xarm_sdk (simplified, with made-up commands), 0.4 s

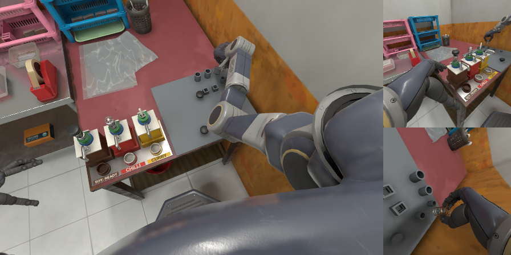R 646 -406 102, 12 -36 -92, 95 31 1, 21, tips 15 27 124, 24 63 125, 6 63 125, -9 40 59, -21 39 53. L 350 373 192, 4 -61 -79, -92 28 -26, 96, tips 15 12 123, 21 -106 124, 4 -106 125, -13 -107 122, -28 -104 102. Base. Head -22 64. Camera 91 -22 763, 40 -16 -90, -37 -93 0
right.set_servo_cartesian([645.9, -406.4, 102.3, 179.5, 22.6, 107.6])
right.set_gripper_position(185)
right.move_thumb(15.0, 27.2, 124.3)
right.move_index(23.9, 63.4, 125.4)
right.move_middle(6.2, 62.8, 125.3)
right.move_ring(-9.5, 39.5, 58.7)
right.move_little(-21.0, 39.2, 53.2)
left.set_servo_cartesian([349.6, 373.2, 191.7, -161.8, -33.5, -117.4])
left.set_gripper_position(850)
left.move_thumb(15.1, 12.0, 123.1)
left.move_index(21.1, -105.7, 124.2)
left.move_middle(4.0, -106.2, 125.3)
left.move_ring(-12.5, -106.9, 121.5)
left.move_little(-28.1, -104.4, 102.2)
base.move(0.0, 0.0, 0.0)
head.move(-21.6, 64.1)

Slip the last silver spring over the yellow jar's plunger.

right.set_servo_cartesian([612.0, -318.7, 140.2, 179.7, 22.7, 113.3])
right.set_gripper_position(54)
right.move_thumb(15.8, 39.9, 120.9)
right.move_index(23.1, 57.6, 123.6)
right.move_middle(5.9, 56.4, 122.7)
right.move_ring(-10.4, 41.3, 56.5)
right.move_little(-20.9, 40.2, 51.5)
left.set_servo_cartesian([349.3, 373.6, 191.7, -161.7, -33.5, -117.4])
